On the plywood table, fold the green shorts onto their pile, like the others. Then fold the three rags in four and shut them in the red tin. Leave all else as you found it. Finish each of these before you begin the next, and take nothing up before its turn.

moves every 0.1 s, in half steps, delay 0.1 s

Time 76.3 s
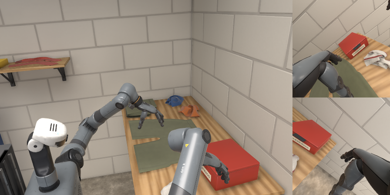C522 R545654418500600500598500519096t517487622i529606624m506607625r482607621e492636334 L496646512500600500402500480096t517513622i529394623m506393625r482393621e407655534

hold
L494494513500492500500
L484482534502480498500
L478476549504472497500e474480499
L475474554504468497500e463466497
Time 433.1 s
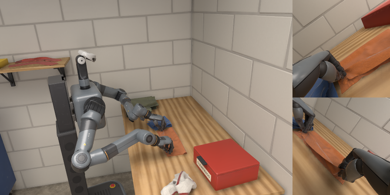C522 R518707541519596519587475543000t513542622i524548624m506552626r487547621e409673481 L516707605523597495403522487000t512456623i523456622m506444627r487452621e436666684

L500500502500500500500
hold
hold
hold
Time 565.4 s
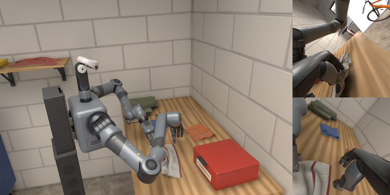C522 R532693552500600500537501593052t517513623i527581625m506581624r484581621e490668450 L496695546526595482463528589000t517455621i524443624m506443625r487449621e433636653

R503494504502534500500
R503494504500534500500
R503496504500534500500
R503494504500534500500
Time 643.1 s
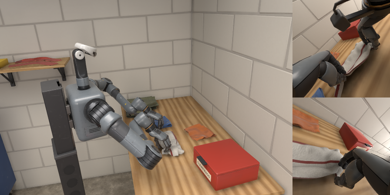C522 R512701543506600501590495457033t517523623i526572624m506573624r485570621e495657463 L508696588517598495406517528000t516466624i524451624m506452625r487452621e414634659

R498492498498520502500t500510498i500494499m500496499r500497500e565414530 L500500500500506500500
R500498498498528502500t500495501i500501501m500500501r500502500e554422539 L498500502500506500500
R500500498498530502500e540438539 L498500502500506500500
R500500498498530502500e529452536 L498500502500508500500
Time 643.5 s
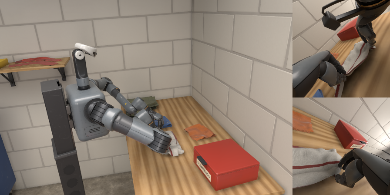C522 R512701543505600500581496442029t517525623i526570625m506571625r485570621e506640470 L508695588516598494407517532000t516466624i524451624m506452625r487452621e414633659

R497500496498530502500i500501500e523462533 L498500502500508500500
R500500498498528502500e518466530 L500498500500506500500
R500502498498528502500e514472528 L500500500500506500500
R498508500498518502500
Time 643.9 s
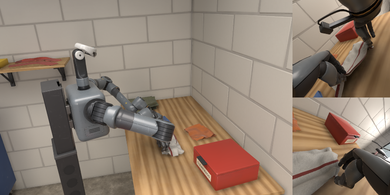C522 R511701542504600498566496425033t517522624i526571625m506572625r485571621e510633477 L508696588516598493409517537000t516466624i524451624m506452625r487452621e414631660

R498516500498506502500e504494514 L498500500500502500500
R500520500e503496508
R502520500e501502504 L500498500
R500522500
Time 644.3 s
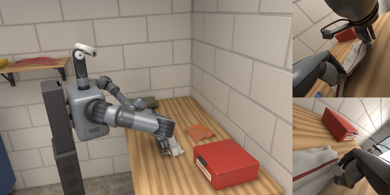C522 R511705542503600497564496424033t517522624i526571625m506572625r485571621e511633479 L508695588516598493409517538000t516466624i524451624m506452625r487452621e414631660

R500522500
R498514500
hold
R500500500
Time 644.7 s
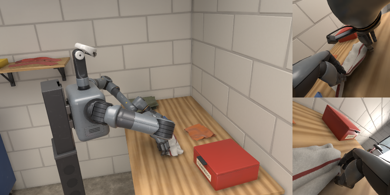C522 R511708542503600497564496424033t517522624i526571625m506572625r485571621e510634479 L508695588516598493409517538000t516466624i524451624m506452625r487452621e414631660

hold
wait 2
R500504500
R500510500
R498512500
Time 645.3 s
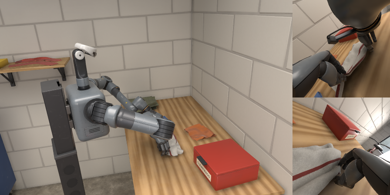C522 R511709542503600497564496424033t517522624i526571625m506572625r485571621e510635480 L508695588516598493409517538000t516466624i524451624m506452625r487452621e414631660

R498512500
R500510498
R500510498t500499500
hold
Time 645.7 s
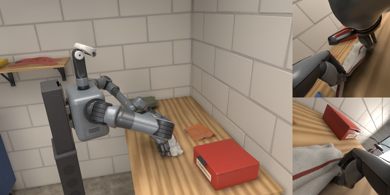C522 R511709542503600497564496424032t517523623i526571625m506572625r485571621e510635480 L508695588516598493409517538000t516466624i524451624m506452625r487452621e414631660

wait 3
Rt499499500 L502502500
hold
hold
L502500500
hold
Rt500502501i500497500m500496500r500497500
R502510498498500500500t500504500i500495500m500494500r500495500
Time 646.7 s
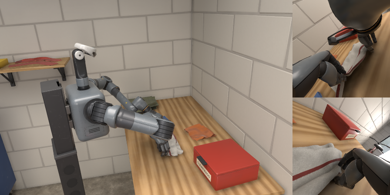C522 R511709542503600497564496424032t517523623i526571625m506571625r485571621e510635480 L508695588516598493409517538000t516466624i524451624m506452625r487452621e414631660

R502508498r500495500
R503510496496500499500t500506500i499495500m500494500r500494500
R505508493i499495500m500494500r500494500
R507510491i499495500m500494500r500494500
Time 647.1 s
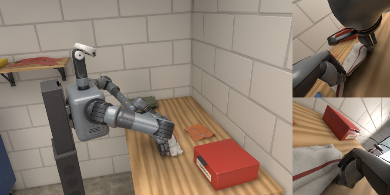C522 R511709542504600496565495424024t516524624i525565625m506563625r486563621e510635480 L508695588516598493409518538000t516466624i524451624m506452625r487452621e414631660

R507510489496502499500t501508500i499494500m500494500r501494500
R507510489t501509499i499494499m500494499r501494500
R507510491494500497500t501510499i499494500m500494500r501494500
R507510491t501510499i500495500m500494500r501494500
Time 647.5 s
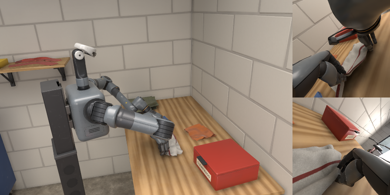C522 R512709541505600495564493424014t516527624i525558625m506556625r487556621e510635480 L508695588516598493409518538000t516466624i524451624m506452625r487452621e414631660

R507510491t501509499i500495500m500495500r501494500
R507510491t501509499i499494499m500494499r501494499
R505510491496502499500t501509499i499494499m500495499r500495499
Rt501510499i499494499m500496500
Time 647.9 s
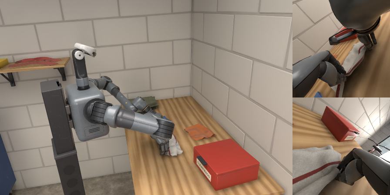C522 R513709540506600494564492424005t516531625i524554625m506549624r487549621e510635479 L508695588516598493409518538000t516466624i524451624m506452625r487452621e414631660

Rt501505499i499494499
R503510496t502514496i499494498m500498499
R501510496498500500500t504530489i499485493m500493496
Rt506543480i498478489m500490494
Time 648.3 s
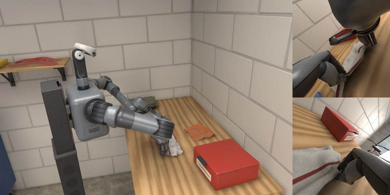C522 R513709540506600493564491424000t516535624i524552625m506547624r487548620e510635480 L508695588516598493409517538000t516466624i524451625m506452625r487452621e414631660

Rt507543477i498476487m500489493
hold
hold
hold
R502500498
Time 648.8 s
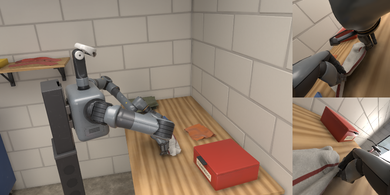C522 R513709540506600493564490424000t515539623i524553625m506545623r487548620e510635480 L508695588516598493409517538000t516466624i524451624m506452625r487452621e414631660

R502490498
R500484498
R500480500500498500500
R502484498500486500500e503480494 L500500500500496500500
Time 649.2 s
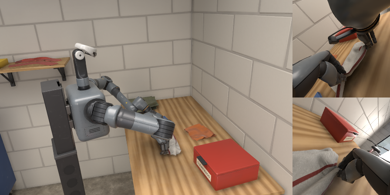C522 R513707540506600493564491424000t515540623i524553625m506545623r487548620e511634479 L508696588516598493409517538000t516466624i524451624m506452625r487452621e414631660

R503488496500476502500e504472483 L500500500500492502500
R505488495502470502500 L500500500500492502500
R505490495502470502500 L500498498502492502500
R503490496500470502500 L500498498502490502500
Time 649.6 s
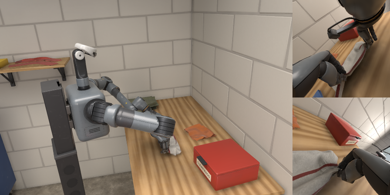C522 R514704539506600495577492437000t515540623i524553625m506545623r487548620e511628474 L508696588515599494407516533000t516466624i524451624m506452625r487452621e414632659

R503490496500470502500 L500500500500490502500
R505490495502468502500 L500500500500492502500
R505490495502470502500 L500500500500492502500
R505490495502470502500e492472471 L500500498500490502500
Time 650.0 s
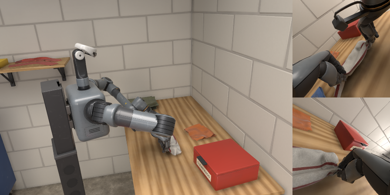C522 R515702538506600497589494456000t515540623i524553625m506545623r487548620e510623468 L508695588514599496405515527000t516466624i524451625m506452625r487452621e415634659

R503490496502472502500 L500500498500490500500
R501494496500482500500 L500500500
R500498498
hold
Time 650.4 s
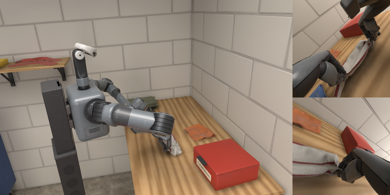C522 R516700537505600498596494471000t515540623i524553625m506545623r487548620e508620464 L508695588514599497403514522000t516466624i524451625m506452625r487452621e415635658

hold
R508488501500492502500 L504492501500496502500
R516478500500482502500 L508484503501492504500
R520472497500480500500 L510480503500492502500
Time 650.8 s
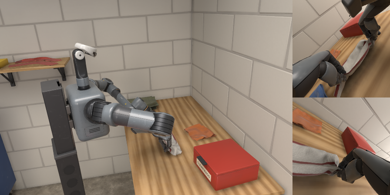C522 R517698538505600498597495475000t515540623i524553625m506545623r487548620e507617461 L509694588513599497403514520000t516466624i524451625m506452625r487452621e416634658

R520472497500480498500 L510480503500492502500
R518472500502478500500 L510480503500490502500
R518472500500478500500 L511480505502490502500
R520470499500480500500 L511480505503490504500
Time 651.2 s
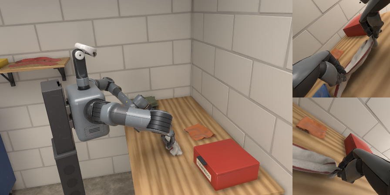C522 R521693537505600500599495491000t515540623i524553625m506545623r487548620e504612455 L511690589512599498402512513000t516466624i524451625m506452625r487452621e419633658

R520472499500480500500 L513478504501492504500
R523470503502484500500 L519476506500492502500e518482498
R527466504502488500500 L523472509500492502500
R529464506500490498500 L528468510500494502500
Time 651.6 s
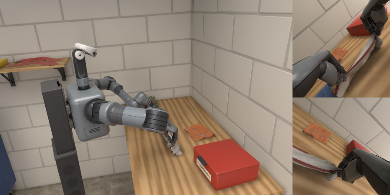C522 R526686538505600501600495504000t515540623i524553625m506545623r487548620e501607450 L515685590510599499401510507000t516466624i524451625m506452625r487452621e423629657

R529466506500490498500e491474493 L527468508500494502500
R529466506500488500500 L527466508500494500500
R529466504500488500500 L526468511500494500500
R529466504500490498500 L528466510500494502500
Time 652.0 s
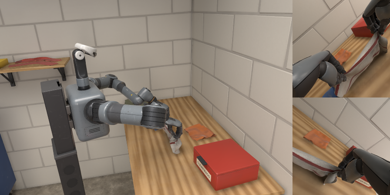C522 R532679539505600501599494512000t515540623i524553625m506545623r487548620e498602449 L520678592509600499400509502000t516466624i524451625m506452625r487452621e426626656

R529464506502490498500 L528466510500494502500
R529466504502490500500 L527468508502494502500
R531466504500490500500 L528468510502494502500
R531464504500490498500t508537479 L528468510500494502500
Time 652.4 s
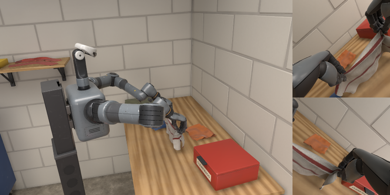C522 R539671540506600502598494520000t515540623i524553625m506545623r487548620e497599447 L527671594508600500400508498000t516465624i524451625m506452625r487452621e431623654

R527468504500490498500 L526470511500494500500e513480494
R516480502 L515482508
R506492499500498500500
L498500502
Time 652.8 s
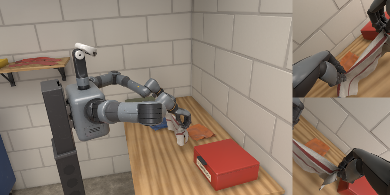C522 R543666541507600502596493526000t515540623i524553625m506545623r487548620e496597447 L531666595507600500400507494000t516465624i524451625m506452625r487452621e433620653

L498500502
hold
hold
hold
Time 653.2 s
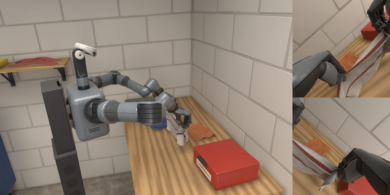C522 R543666542507600502596493526000t515540623i524553625m506545623r487548620e496597447 L531666595508600500400508494000t516465624i524451625m506452625r487452621e433620653

hold
hold
hold
hold
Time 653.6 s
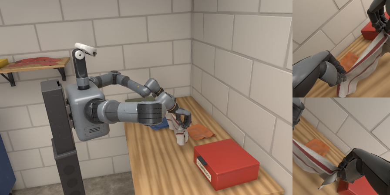C522 R543666542507600502596493526000t515540623i524553625m506545623r487548620e496597447 L531666595508600500400508494000t516465624i524451625m506452625r487452621e433620653

hold
hold
hold
hold
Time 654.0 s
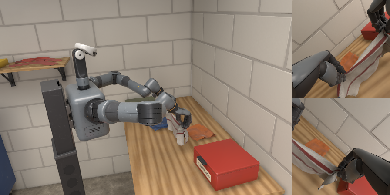C522 R543666542507600502596493526000t515540623i524553625m506545623r487548620e496597447 L531666595508600500400508494000t516465624i524451625m506452625r487452621e433620653

hold
hold
hold
hold
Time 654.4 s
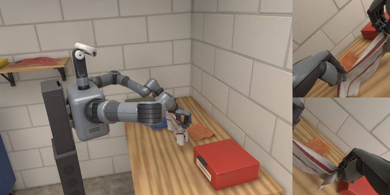C522 R543666542507600502596493526000t515540623i524553625m506545623r487548620e496597447 L531666595508600500400508494000t516465624i524451625m506452625r487452621e433620653

hold
hold
hold
hold
